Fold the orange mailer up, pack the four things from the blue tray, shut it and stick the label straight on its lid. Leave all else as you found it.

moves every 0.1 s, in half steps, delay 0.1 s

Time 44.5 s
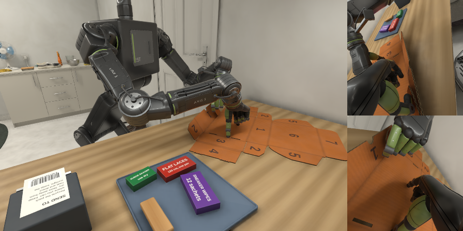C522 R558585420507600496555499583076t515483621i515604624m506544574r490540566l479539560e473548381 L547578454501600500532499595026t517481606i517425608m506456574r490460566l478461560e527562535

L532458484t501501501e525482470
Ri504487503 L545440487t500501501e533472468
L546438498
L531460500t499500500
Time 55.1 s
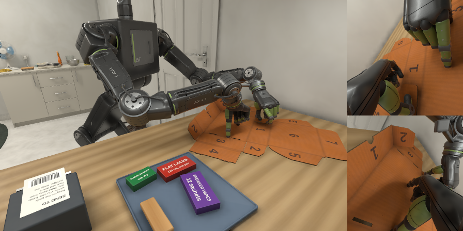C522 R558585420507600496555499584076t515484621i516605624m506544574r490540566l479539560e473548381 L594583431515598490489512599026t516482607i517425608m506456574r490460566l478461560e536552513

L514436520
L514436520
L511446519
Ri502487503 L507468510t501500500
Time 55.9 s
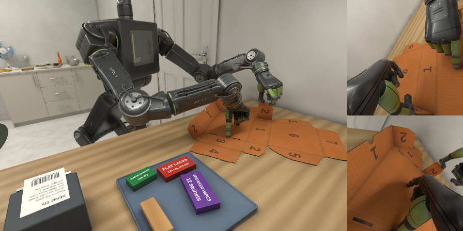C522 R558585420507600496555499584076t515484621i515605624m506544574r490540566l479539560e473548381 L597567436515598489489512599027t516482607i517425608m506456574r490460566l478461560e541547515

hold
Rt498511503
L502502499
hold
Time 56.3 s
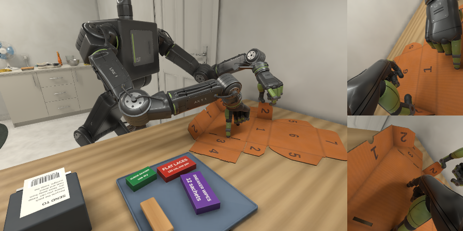C522 R558585420507600496555499584076t515484621i515604624m506544574r490540566l479539560e473548381 L597567436515598489489512599027t516482607i517425608m506456574r490460566l478461560e541547515

Rt498512503
hold
R490524494t498513503
R490496494 Li500499500
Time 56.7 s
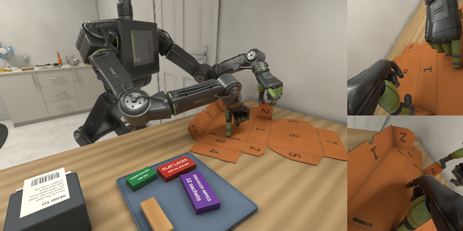C522 R558585420507600496555500584073t514486622i515604624m506544574r490540566l479539560e473548381 L597567436515598489489512599027t516482607i517425608m506456574r490460566l478461560e541547515

R485462487t499510502 L498500501t499507507i498489512
R473428477t500506501 L488496503t499514515i498478518
R462420476499502498500t502511501i499492498 L477494507503498501500t498526515i499473513
R456442482500506500500t502513494i498495494 L471494509503496501500t500523509
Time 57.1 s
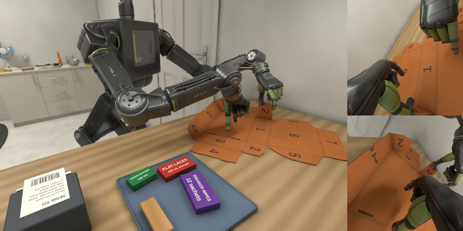C522 R553573416506600496555500584054t514497624i517589627m506544574r490540566l479539560e469544375 L596567437514598490488511599052t516496621i514402625m506456574r490460566l478461560e540548516

R461466488503514501500t501513489i498497492 L468496511504496503500
R467480492503526501500t501512483i500492482 L465496510504496503500t500505500
R465488492503534501500t501510487i500491485 L460498513504494505500t499503500
R460492495503534501500t501506492i501492489 L456496515504494505500
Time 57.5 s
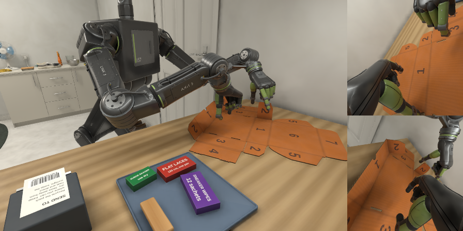C522 R544568413505600497569499572031t516515609i516578610m506544574r490540566l479539560e461545370 L588567439513599493484509598071t515511623i515395624m506456574r490460566l478461560e538552520

R456496497503534501500t500503497 L454496516506494504500
R456498497501534502500i500499500 L456494515506494504500
R458500496501536502500t500501500 L455496513504494505500
R459500498503534501500 L455498513504494505500
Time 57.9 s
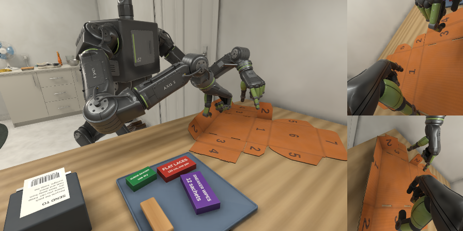C522 R535568413503600497586499552027t516518606i516575608m506544574r490540566l479539560e451547368 L578566442510599498480504598072t515512623i515395624m506456574r490460566l478461560e535555523

R456498497503534501500 L456506515506494504500
R456498497504534503500 L460514515504496505500
R456498497504536503500 L468526511504496505500
R456498497501536502500 L478534509
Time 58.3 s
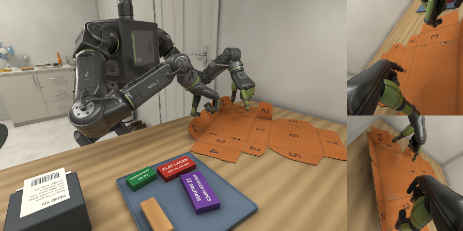C522 R525568412502600499596499527026t516519606i516575608m506544574r490540566l479539560e443548367 L570569445507600502476500597072t515512623i515395624m506456574r490460566l478461560e532559525

R457500499501534502500 L487540504
R460504499503534501500e473504500 L495542503
R466516499503528501500 L499538503
R475530499501518502500 L498530501
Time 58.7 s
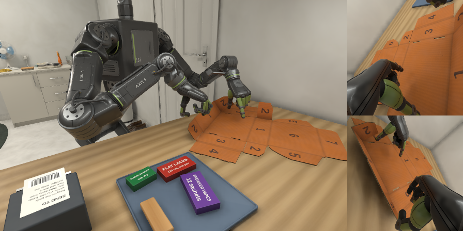C522 R517570411501600500600499502026t516519606i516575608m506544574r490540566l479539560e436550367 L568578446507600502475499597072t515512623i515395624m506456574r490460566l478461560e528562528

R484542499499508503500 L498522501
R494548501 L498518501
R498538501 L501510502
L501502502
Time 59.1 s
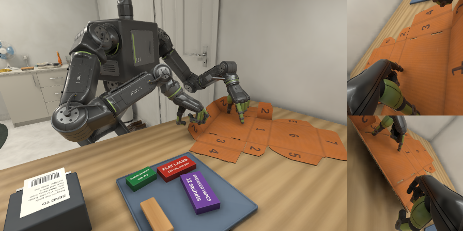C522 R515579411500600500600500499026t516519606i516575608m506544574r490540566l479539560e431552369 L568583446507600502475499597072t515512623i515395624m506456574r490460566l478461560e527563529

hold
R499498503
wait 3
R501498502 L495496504
L495494504
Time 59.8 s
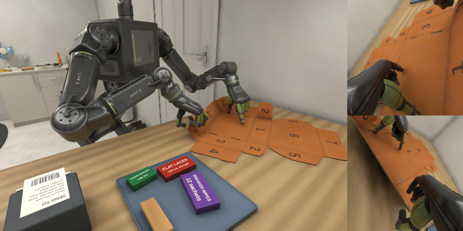C522 R515580411500600500600500499026t516519606i516575608m506544574r490540566l479539560e430553369 L568583446507600502475499597072t515512623i515395624m506456574r490460566l478461560e527563529

R499498503
hold
R499498503
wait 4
L498500501
L498506501
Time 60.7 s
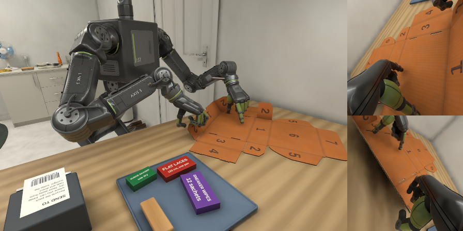C522 R515580411500600500600500499026t516519606i516575608m506544574r490540566l479539560e431553369 L568582446507600502475499597072t515512623i515395624m506456574r490460566l478461560e527563529

L498512501
L499512503
L499512503
L499514503
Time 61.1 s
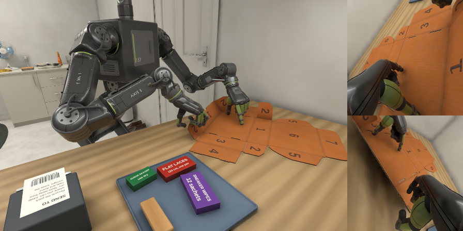C522 R515580411500600500600500499026t516519606i516575608m506544574r490540566l479539560e431553369 L568584446507600502475500597072t515512623i515395624m506456574r490460566l478461560e526564529

L499516503
Lt501499500
hold
Li501499500
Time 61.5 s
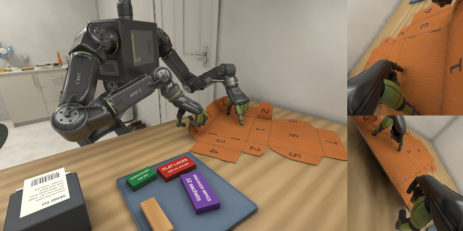C522 R515579411500600500600500499026t516519606i516575608m506544574r490540566l479539560e431553369 L568585446508600501476501597073t514513622i515395624m506456574r490460566l478461560e525564530

hold
L500518504t502498501
R505498497 L499520503
R533498482 L497524504i502499499
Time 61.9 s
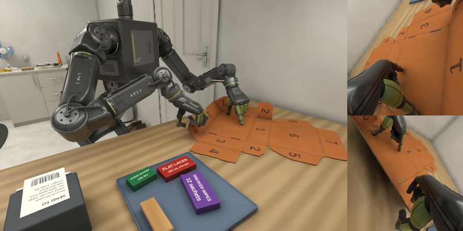C522 R515579411500600500600500499026t516519606i516575608m506544574r490540566l479539560e431553369 L568585446508600501476501597073t514513622i515395624m506456574r490460566l478461560e525564530

R562500468 L498528505t502497501
R567498472500488500500 L500532504
R557494486500476500500 L500534504i502501500
R550492498500472500500 L498536505t503498500i502503501
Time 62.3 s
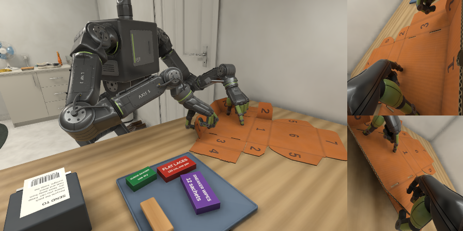C522 R526579406500600500600500505026t516518606i516575608m506544574r490540566l479539560e440551368 L568585446508600500475502597074t514514622i515394623m506456574r490460566l478461560e525564530

R550494507500470500500 L498538505t502499500i502505502
R549494519500470500500 Lt502501500i502507503
R544496527500470500500 Lt503502499i503509503
R539498534500470500500 L499540507t503501500i503510504
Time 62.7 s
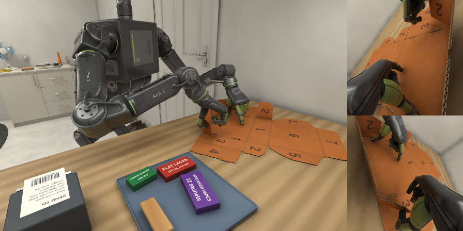C522 R536577408500600500596500528026t516518606i516575608m506544574r490540566l479539560e450549369 L568585445509600499476503597075t514515621i514396623m506456574r490460566l478461560e525564530

R533500542500470500500 Lt503501500i503511503
R525500548500470500500 Lt503500500i503512503
R518500551500472500500
R508500554500472500500 L496542511i503511503
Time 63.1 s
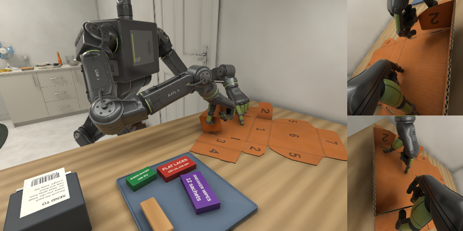C522 R542577418500600500587500549026t516518606i516575608m506544574r490540566l479539560e459549373 L568585445509600498476504597075t515517620i515398625m506456574r490460566l478461560e525565530

R499502554500472500500
R490502549502472499500
R484502545500472500500
R480504541500474500500
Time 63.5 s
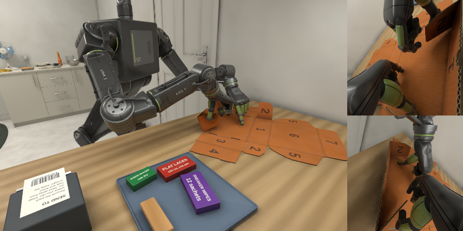C522 R541578429500600500575500567026t516518607i516575608m506544574r490540566l479539560e462550375 L568585445509600497476505597075t515517619i515398625m506456574r490460566l478461560e525565530

R476506534501478502500
R476506523501482502500
R479504517500486500500
R489502510500492500500
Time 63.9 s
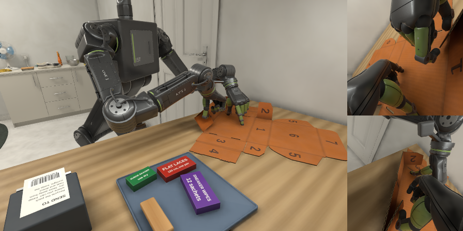C522 R536579435500600500563500578026t516519606i516575608m506544574r490540566l479539560e462550376 L568585445509600497476505597075t515517619i515398625m506456574r490460566l478461560e525565530

R501498502
R516480492
R532458483 L496542511t502499501
R534440470
